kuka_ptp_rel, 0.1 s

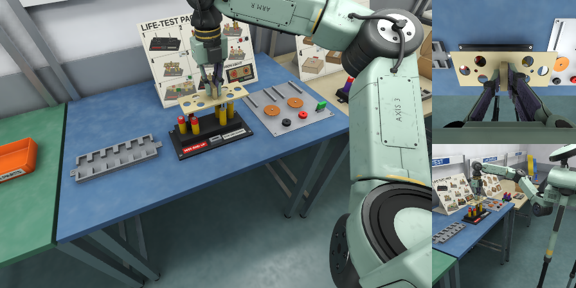R joints 42 116 -82 84 -64 100 47, 753 46 156, -1 0 -100, 0 -100 0, 13. Torso joints 601. Base. Camera 236 232 517, 63 -22 -74, -39 -92 -5

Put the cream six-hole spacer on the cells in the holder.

PTP_REL {A1 -0.57, A2 0.02, A3 -0.13, A4 0.48, A5 0.09, A6 -0.35, A7 0.95}
GRIP(0.3)
